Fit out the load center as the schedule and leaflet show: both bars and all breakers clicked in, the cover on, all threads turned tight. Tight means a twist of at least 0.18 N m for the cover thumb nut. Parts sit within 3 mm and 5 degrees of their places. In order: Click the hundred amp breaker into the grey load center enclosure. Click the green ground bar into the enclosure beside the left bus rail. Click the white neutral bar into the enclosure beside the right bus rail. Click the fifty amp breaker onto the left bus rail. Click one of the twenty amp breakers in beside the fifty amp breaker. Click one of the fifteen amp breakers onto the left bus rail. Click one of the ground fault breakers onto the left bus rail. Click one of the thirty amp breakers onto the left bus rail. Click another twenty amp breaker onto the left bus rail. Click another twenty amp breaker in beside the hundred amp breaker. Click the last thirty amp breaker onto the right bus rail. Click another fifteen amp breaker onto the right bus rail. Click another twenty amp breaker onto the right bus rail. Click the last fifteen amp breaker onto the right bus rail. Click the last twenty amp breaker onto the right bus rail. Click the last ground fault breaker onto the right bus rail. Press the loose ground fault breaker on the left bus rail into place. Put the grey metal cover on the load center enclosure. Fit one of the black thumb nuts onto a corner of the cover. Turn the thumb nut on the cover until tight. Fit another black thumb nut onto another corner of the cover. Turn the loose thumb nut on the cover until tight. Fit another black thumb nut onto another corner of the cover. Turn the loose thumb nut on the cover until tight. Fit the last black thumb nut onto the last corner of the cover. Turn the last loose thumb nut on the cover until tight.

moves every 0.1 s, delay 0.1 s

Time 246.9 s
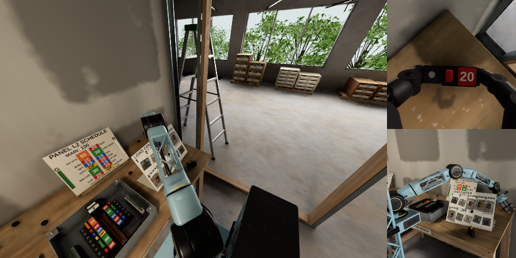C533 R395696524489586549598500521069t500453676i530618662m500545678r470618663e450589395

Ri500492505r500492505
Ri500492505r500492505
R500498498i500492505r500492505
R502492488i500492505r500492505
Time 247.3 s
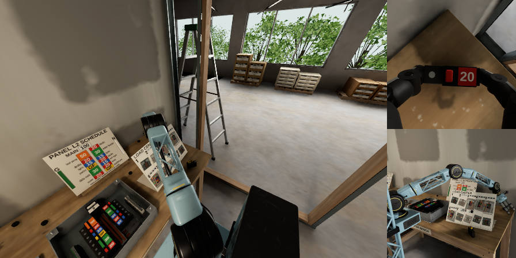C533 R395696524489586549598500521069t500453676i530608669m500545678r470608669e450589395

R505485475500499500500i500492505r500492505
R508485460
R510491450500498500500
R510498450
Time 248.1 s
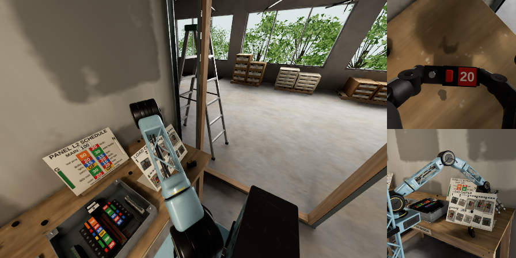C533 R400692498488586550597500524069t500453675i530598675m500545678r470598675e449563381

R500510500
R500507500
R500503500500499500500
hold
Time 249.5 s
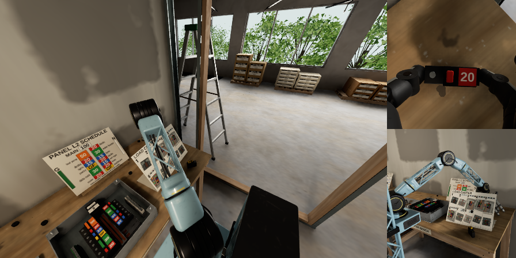C533 R401694496488586549597500525074t500451676i530598675m500548678r470598675e449563380

R505476487498493499500t500488500i500519488m500511500r500514491e522478496
R504481491497485498500t500489500i500515489m500510500r500511492e533485506
R503491496495478497500i500510492r500511491e541496517
R502497500494474497500t500496500i500508493r500511491e544505523
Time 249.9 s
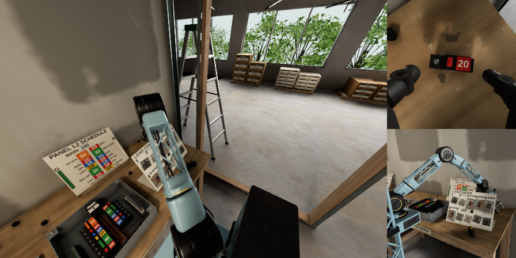C533 R402686492484587546594499534097t500439676i530616664m500559678r470613667e457555379

R501497501494471497500r500509493
R500496500494467496500
R501495501494464495500
R501495502495461493500i500501499
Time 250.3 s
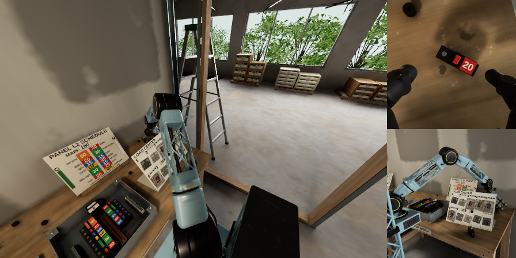C533 R403684491474592531573497568103t500436676i530624658m500562678r470625657e474558389

R500495501495458492500
R499495502496455491500
R500496502498454490500
R499496502500454490500
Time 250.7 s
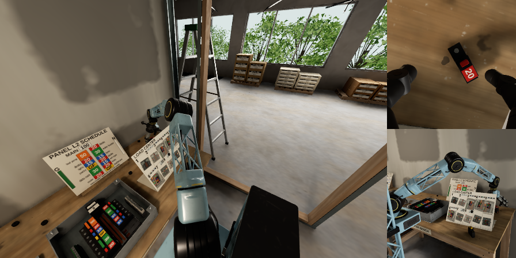C533 R403682491474596510523496597103t500435676i530624657m500562678r470625657e483570398

R498496501502454490500
R499497502503454490500e484524507
R498497502505454490500
R498497503507455491500
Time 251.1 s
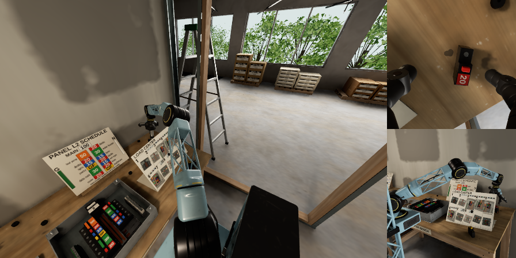C533 R403681492486599498457495590103t500435676i530625657m500562678r470625657e478581402

R498497503508455493500
R498497503510454495500e502496500
R499497504510454496500
R499498504511455498500
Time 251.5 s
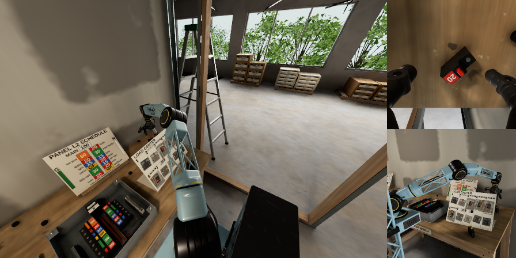C533 R402680493495600504411494545103t500435676i530625657m500562678r470625657e476583402

R499498504510456500500
R500501504508464501500
R500504504506476501500e516502504
R499505503503488501500
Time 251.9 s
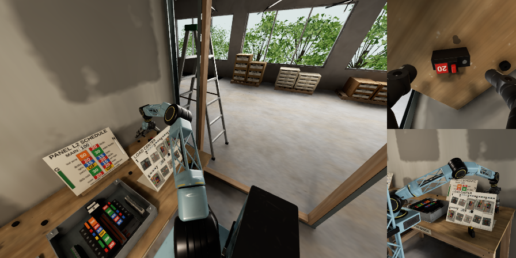C533 R402679495491599514401494485103t500435676i530625657m500562678r470625657e482580402

R499503501
hold
hold
hold
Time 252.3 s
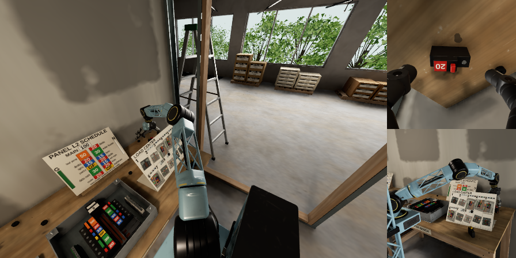C533 R402680496489598515404493474103t500435676i530625657m500562678r470625657e485581403

hold
hold
R501500500
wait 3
R500511501t500503500m500497500
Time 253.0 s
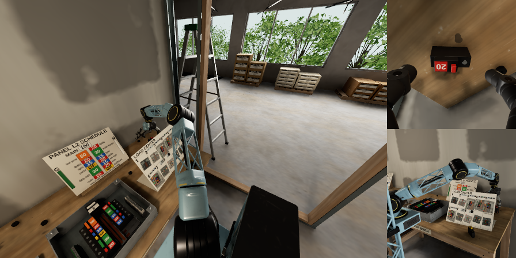C533 R402680496489598515404493474103t500435676i530625657m500562678r470625657e485581403

R500521502t500505500m500495500
R499528503
R498525503m500495500
R498520502t500502500m500495500
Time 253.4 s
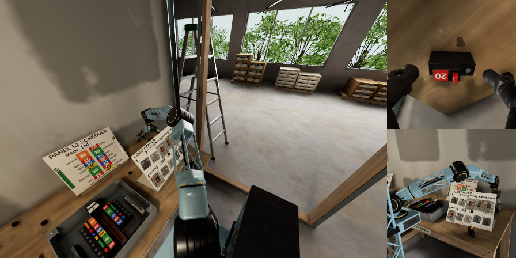C533 R402689497489598515404493474095t500439676i530625657m500558678r470625657e484584404

R498514502t500502500
R499506501t500503500
R500502500t500503500
Rt500499500m500499500
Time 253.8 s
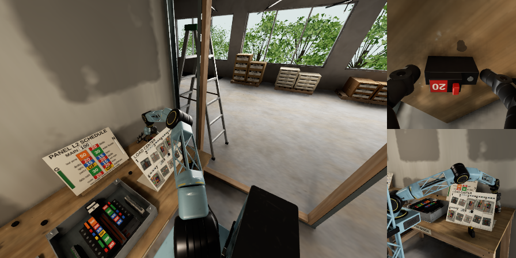C533 R401694498489598515404493474089t500441676i530625657m500554678r470625657e482588406

Rt500504500i500498502m500491499r500499501
Rt500501500i500501500m500498500r500500499
Rt500504500m500497500
Rt500506500m500496500r500501499
Rt500510500m500492500
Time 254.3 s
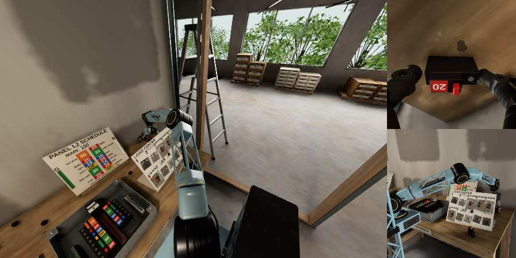C533 R401694498489598515404493474083t500443676i530625656m500550678r470622660e482588406

Rt500511500m500489500
Rt500512500i500501499m500501500
Rt500506500i500500499m500490499r500502498
Rt500515498i500497503m500472494r500498502
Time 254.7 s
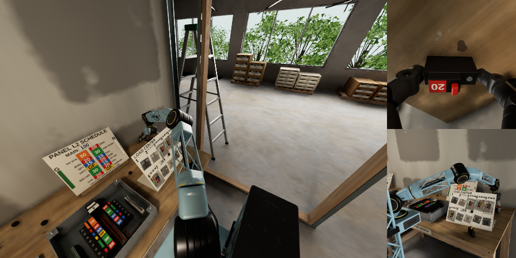C533 R401694498489598515404493474072t500450676i530624658m500546678r470622659e482588406

Rt500523495i500494505m500455487r500494505
Rt500526494i500492506m500455486r500492507
Rt500529493i500491506m500455486r500491506
Ri500492506m500456486r500493505
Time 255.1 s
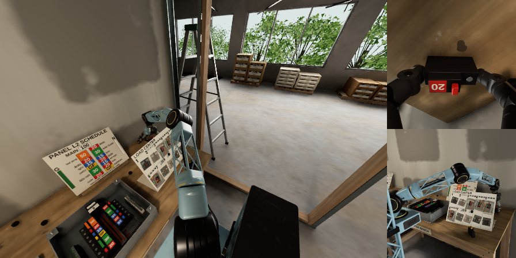C533 R401694498489598515404493474069t500452676i530617664m500544678r470617664e482588406

Ri500492505r500494504
Ri500492505r500492505
hold
Ri500509494r500508494
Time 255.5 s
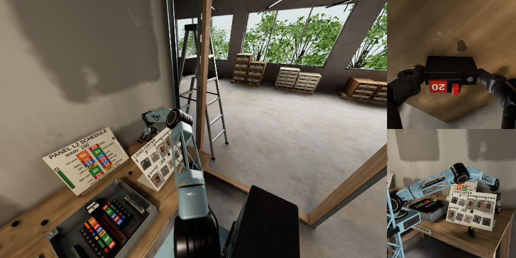C533 R401694498489598515404493474069t500452676i530606671m500544678r470608670e482588406

Ri500514490r500514490
Ri500514490r500514490
Ri500513490r500514489
Ri500510492r500510492
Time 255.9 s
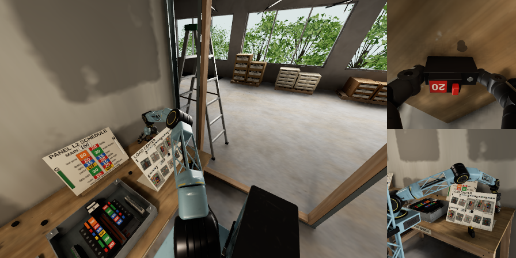C533 R401694498489598515404493474069t500452676i530617664m500544678r470617664e482588406

hold
hold
hold
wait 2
R499483498500501500500
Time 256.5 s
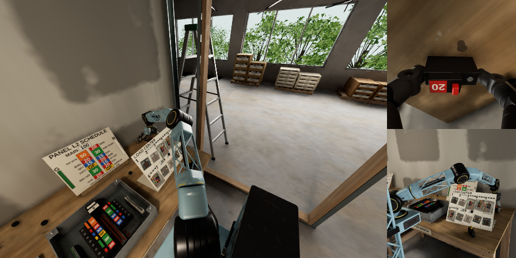C533 R401694498489598515404493474069t500452676i530625656m500544678r470625657e482588406

R498465495500503500500
R496447486500507500500e504465487
R493443474500511500500e503456481
R489445463500515500500e500449475
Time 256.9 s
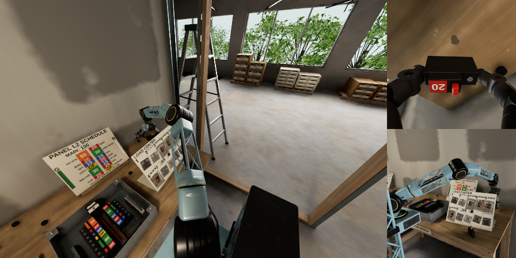C533 R400679494490598516402493481069t500452676i530625657m500544678r470625657e483581403

R486451453500516500500
R484458447499517500500
R484465444499518499500
R482470441499520499500e488458465
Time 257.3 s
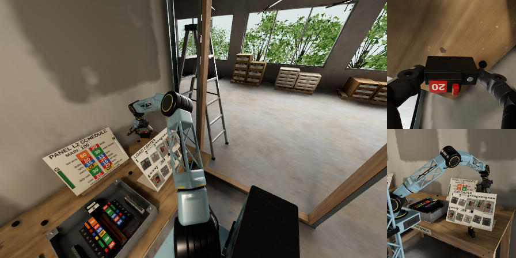C533 R394660475493598519400492504069t500452676i530625657m500544678r470625657e482559391

R481473438499520500500e487462464
R482476438499521500500e486465464
R483478437499522499500e485468463
R484479436499522499500
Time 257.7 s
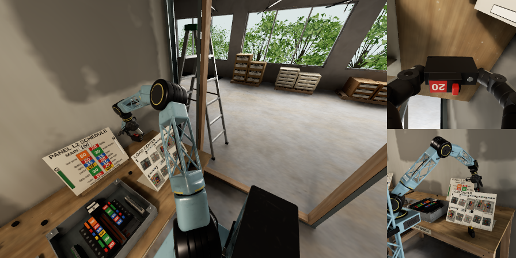C533 R387650450499598520406492533069t500452676i530625657m500544678r470625657e477542376

R487481435499522500500
R491483434499523500500
R495485433499524499500
R498486433499524499500e496478463
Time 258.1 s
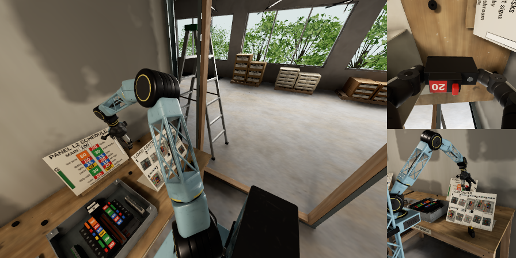C533 R383643424505598519421492561069t500452676i530625657m500544678r470625657e472530359

R502487433499524500500
R508489433499524500500
R511492433499524499500
R515494434499524499500
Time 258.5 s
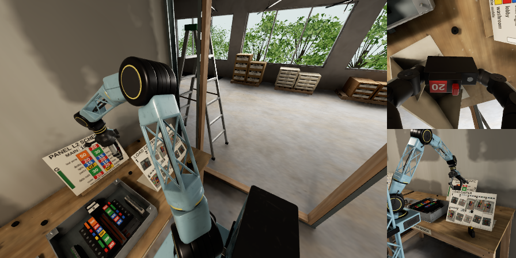C533 R384638396511598516447492584069t500452676i530625657m500544678r470625657e471520343

R519496436499523499500
R524497437499523500500
R526500437499523500500e517485464
R529502438499523500500e519486465
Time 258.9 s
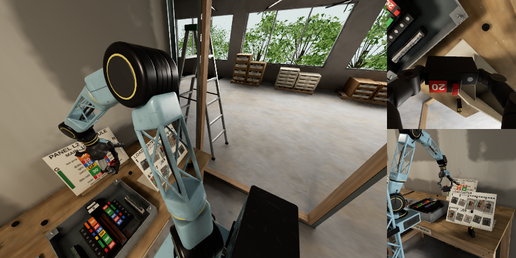C533 R393636370515598512477492597069t500452676i530625657m500544678r470625657e475512326

R532505440498522499500
R532509441498521499500
R532515442499521500500
R530523445499520500500
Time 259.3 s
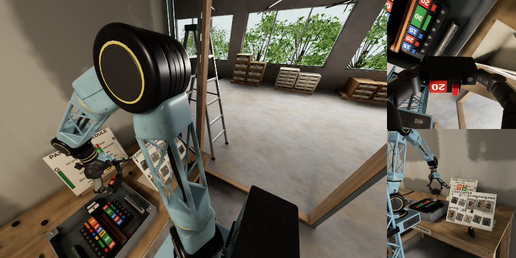C533 R406640345518598506508492599069t500452676i530625657m500544678r470625657e483507311

R529530448499519500500
R525540455498517499500
R521549462498516499500
R515557473499515500500
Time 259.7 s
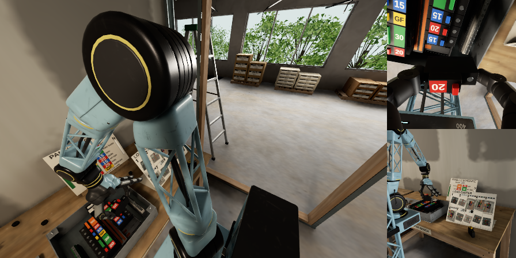C533 R417653325519598501534492594069t500452676i530625657m500544678r470625657e486505303

R510559483499514500500
R506550491499510501500e465515536
R502537496500506501500e472514528
R501519498e485508514
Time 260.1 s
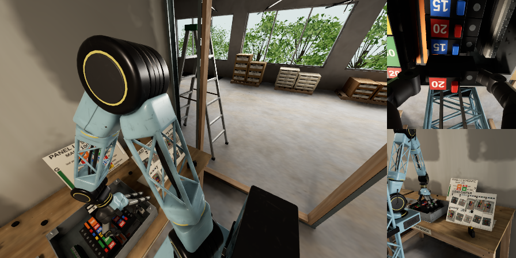C533 R421676318519598497550493586069t500452676i530625657m500544678r470625657e473510315

R500507499e495503503
hold
hold
hold
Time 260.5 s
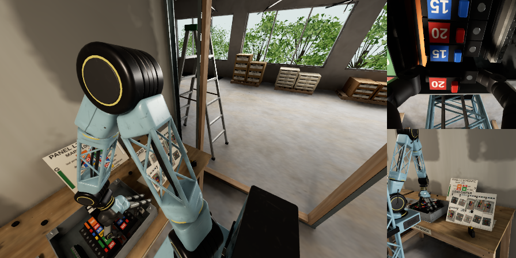C533 R421679318518598497551493586069t500452676i530625657m500544678r470625657e468512319

R500499500
R498499502499501501500
R494499506497502503500
R492501507496502504500
R494503505
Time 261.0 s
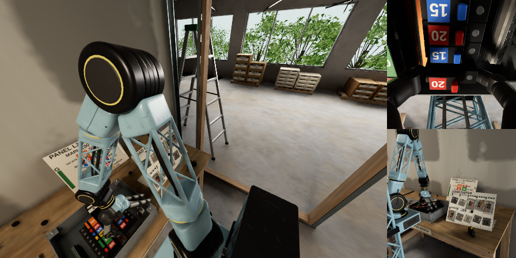C533 R420679319517598495552495585069t500452676i530625657m500544678r470625657e469512320

R497504502
R498503500
R499502500
hold
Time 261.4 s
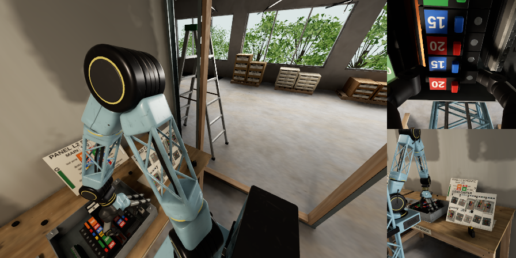C533 R418680320515599493553498585069t500452676i530625657m500544678r470625657e468513323

hold
hold
R499503501
R499507500
R499509500
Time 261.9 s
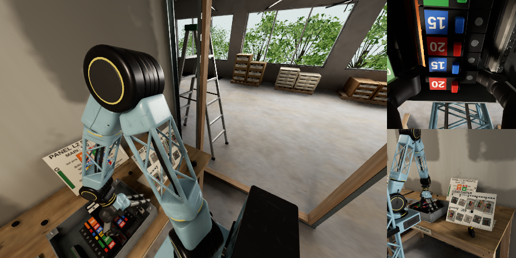C533 R418681320515599493553498585069t500452676i530625657m500544678r470625657e468514323

R499508500
R499509501
R499512501
hold
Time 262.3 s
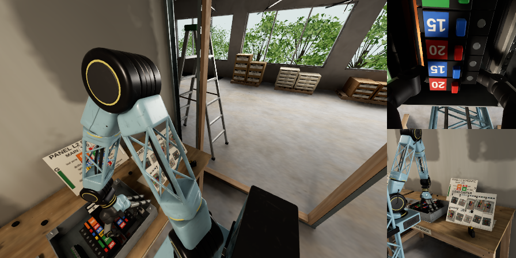C533 R417683320515599493553498585069t500453675i530625656m500545678r470625657e465515324

Ri500505495r500502498
R499510501
Ri500505495
R499509501i500501499
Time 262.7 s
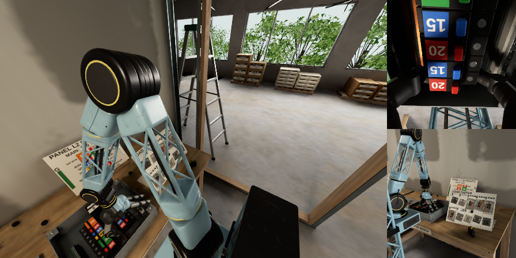C533 R418683320515599493553498585069t500453675i530629653m500545677r470625657e465515324

R499502501i500498502
R499496501i500496503
R499495500
hold
